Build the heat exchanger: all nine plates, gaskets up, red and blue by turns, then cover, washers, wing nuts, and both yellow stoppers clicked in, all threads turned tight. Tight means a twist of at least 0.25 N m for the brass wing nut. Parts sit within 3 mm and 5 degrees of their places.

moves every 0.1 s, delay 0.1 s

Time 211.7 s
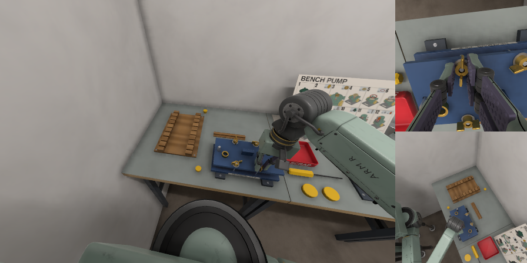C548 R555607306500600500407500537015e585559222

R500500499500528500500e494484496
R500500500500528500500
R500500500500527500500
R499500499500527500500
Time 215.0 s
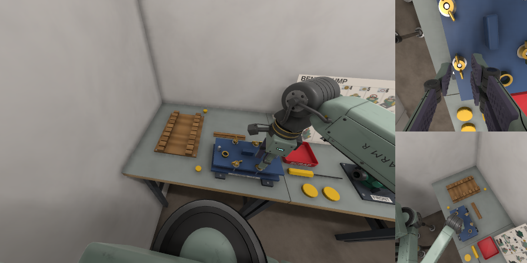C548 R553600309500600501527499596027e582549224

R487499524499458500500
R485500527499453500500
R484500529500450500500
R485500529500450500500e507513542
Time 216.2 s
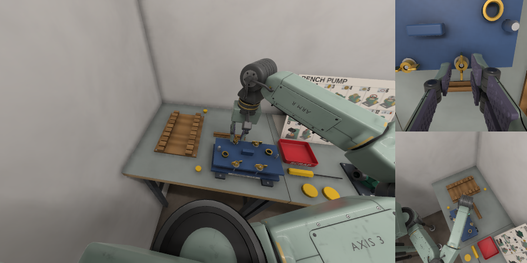C548 R538605336500600499402501520027e587555261

R500510500
hold
hold
hold
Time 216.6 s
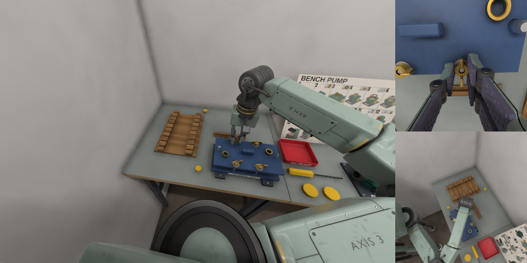C548 R538607336500600499402500520016e587556261

hold
hold
hold
R500499500501511500500
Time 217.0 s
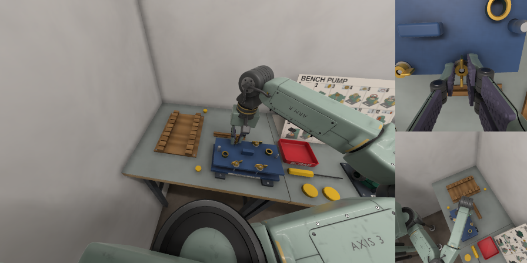C548 R538607336500600500402500520015e587556261

R500499500501523500500
R500499500500527500500
R499499500500527500500
R499499500500528500500
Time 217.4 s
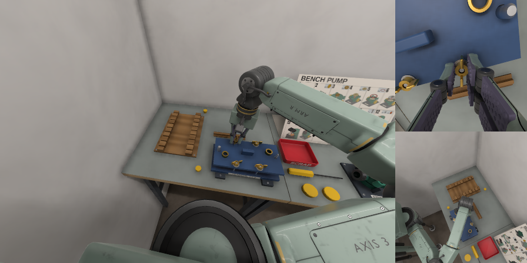C548 R538607336500600500413500550015e586554260

R499499500500528500500
R499499500500527500500
R499499500500527500500e500497498
R499499500500528500500e502504501
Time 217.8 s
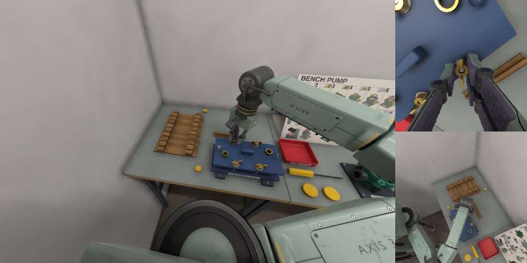C548 R538607336500600500441500581015e585549259

R499499500500527500500
R499499500500527500500
R499499500500528500500e500500500
R499499500500527500500e503508501
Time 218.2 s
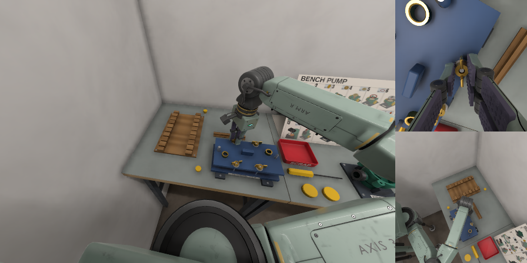C548 R538607336500600500478500598015e585549259

R499499500500527500500
R499499500500528500500
R499500500501528500500
R500500500501528500500e501503500
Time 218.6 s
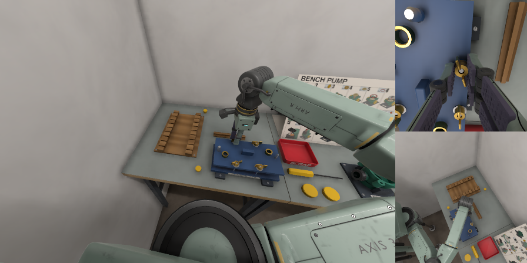C548 R538607336500600500518500598016e585548259

R500500499500527501500e503509501
R500499499500522501500
R500500499500515500500
R499500499500512500500
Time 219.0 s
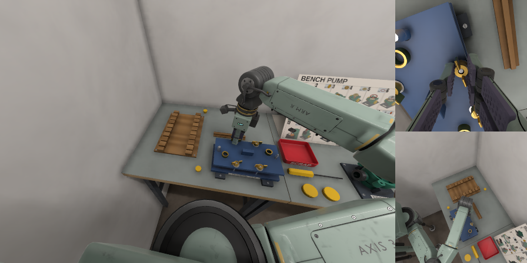C548 R538607336500600501550499587016e585549259

R500500500500496500500
hold
hold
hold
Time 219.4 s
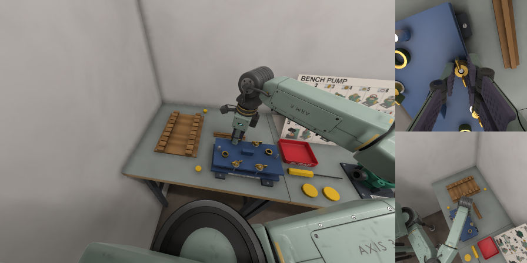C548 R538607336500600501547499588016e585549259

hold
R500500500500500500511
hold
hold
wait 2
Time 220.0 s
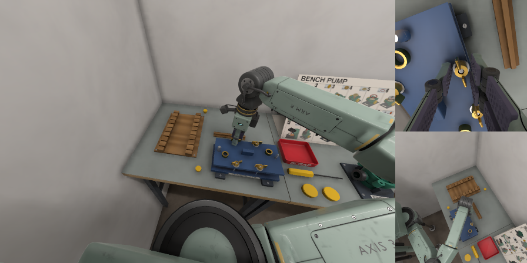C548 R538607336500600501548499588027e585549259

hold
R500496500
R500489500
R502484499500498500500
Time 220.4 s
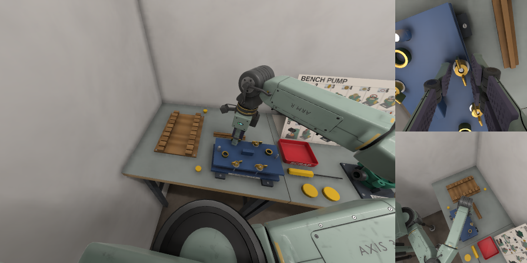C548 R538605336500600501547499588027e585548259

R507483498500496500500
R518486497500491500500
R532492495499484500500
R540498493499480500500
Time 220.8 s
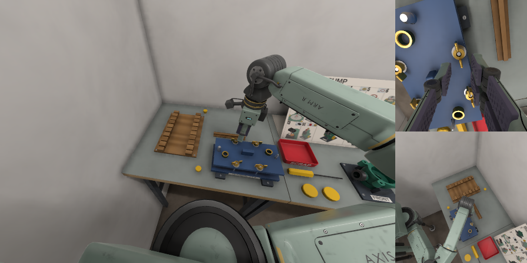C548 R546599334500600500535500594027e586550254

R540500493500480500500
R530505494500484500500
R516514497499491499500
R506518499499496499500
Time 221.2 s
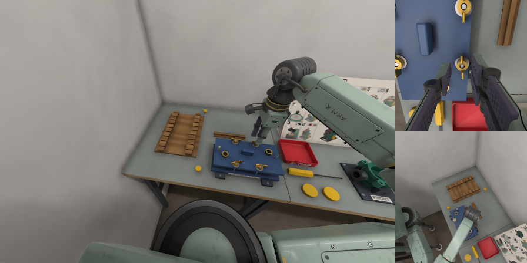C548 R558602332500600500512500599027e588557248

R501516500
R500512500500500500473
hold
hold
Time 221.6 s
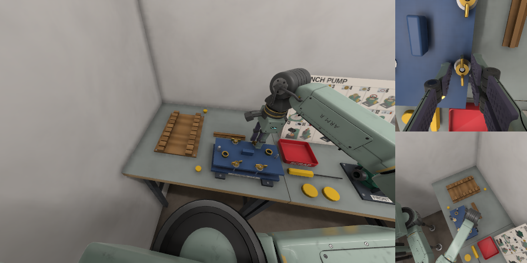C548 R559607332500600499511501599024e589559248

hold
hold
hold
hold
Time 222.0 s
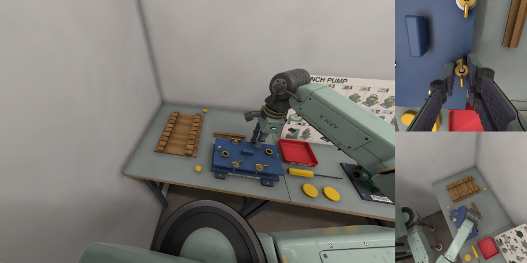C548 R559607332500600500511500599015e589559248

hold
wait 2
R500500499500512500500
R500500499500523500500
R500500500500528500500
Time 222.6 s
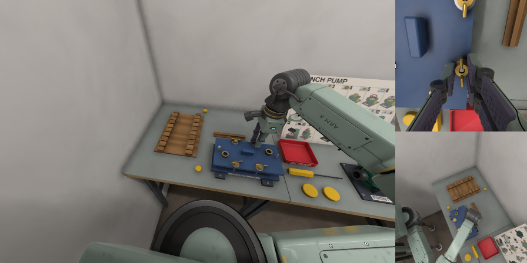C548 R559607332500600500518500598015e589558248

R500500500500529500500
R500500499500529500500
R500500499500529500500
R500500500500499500500
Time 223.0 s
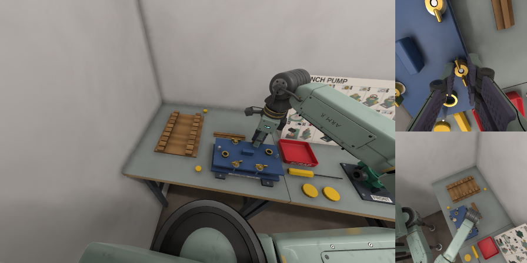C548 R559607332500600501558500581016e587554247

hold
hold
hold
hold
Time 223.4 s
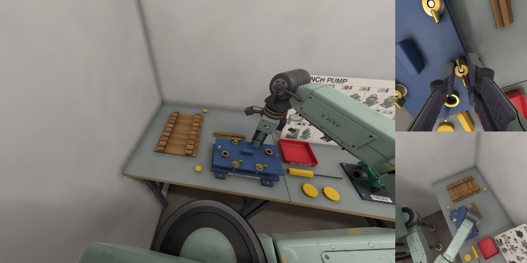C548 R559607332500600500553500585015e588555247

R500500500500499500511
hold
hold
hold
hold
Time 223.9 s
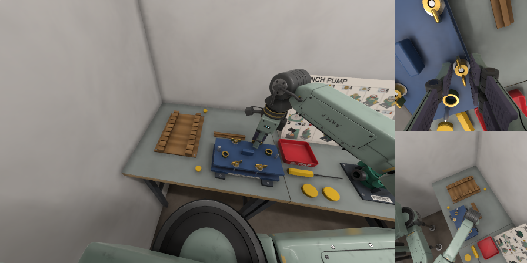C548 R559607332500600500552500585026e588555247

R500493500
R500485500
R496480505
R491480513500500500505
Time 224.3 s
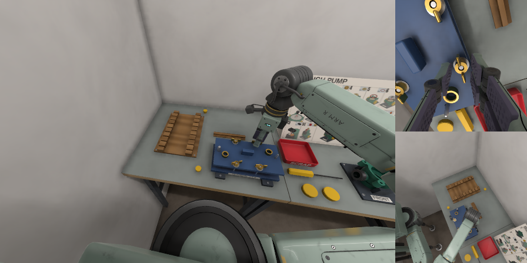C548 R559603333500600501552500585026e587552248

R483486527
R474495541500500500507
R468502550500499500500
R465507553
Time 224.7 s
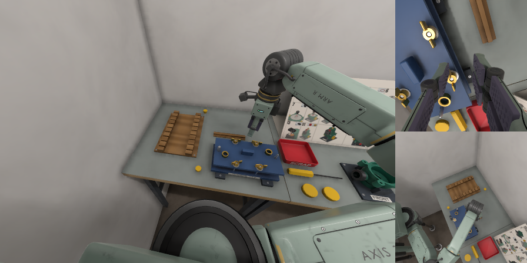C548 R550598347500600500552500585033e583549267

R466511553
R466514553501499500500
R465516553
R465516553501499500500
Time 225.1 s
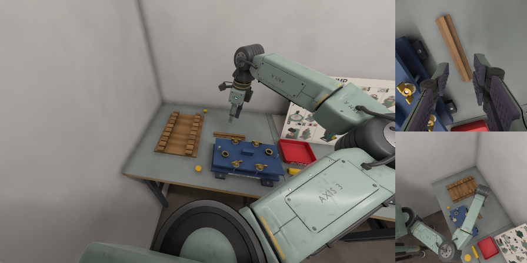C548 R535603370500600500551501586033e574551293

R467516552
R466517553501499499500
R466517552
R468516551501499500500
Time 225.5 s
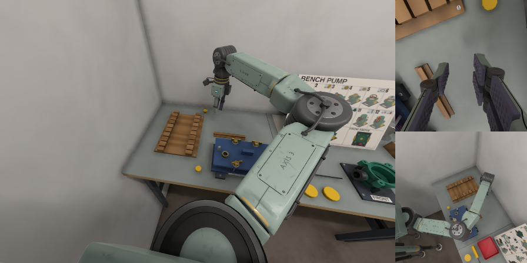C548 R520610392500600499550501587033e557556314

R475517540
R483517527
R492514514
R498510505
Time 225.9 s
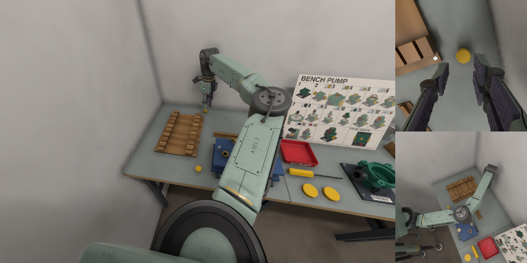C548 R511616407500600499549501587033e545560324

R501506501
hold
R500501500
hold
